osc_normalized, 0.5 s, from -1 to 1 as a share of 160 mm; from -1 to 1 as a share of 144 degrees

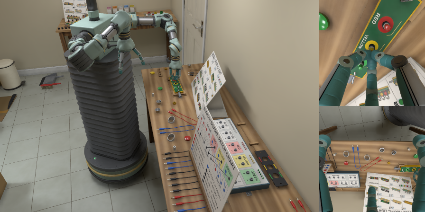R 371 -258 401, 0 0 -100, 0 100 0, 142, tips 0 -82 147, 71 41 147, -71 41 147. L 482 222 74, 0 0 -100, 2 100 0, 0, tips 0 7 147, 6 -4 148, -7 -4 147. Base. Camera 1000 -1351 1016, -31 75 -58, 93 36 -4

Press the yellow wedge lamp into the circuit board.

[-0.008, -0.004, 0.002, 0.000, 0.000, 0.000, -1.00, 0.000, 0.000, 0.000, 0.000, 0.000, 0.000, 0.000, 0.000, 0.000, -0.006, -0.001, -0.157, 0.000, 0.000, 0.000, 1.00, 0.000, -0.010, -0.005, -0.022, 0.010, -0.012, 0.023, 0.011, -0.014, 0.000, 0.000, 0.000]
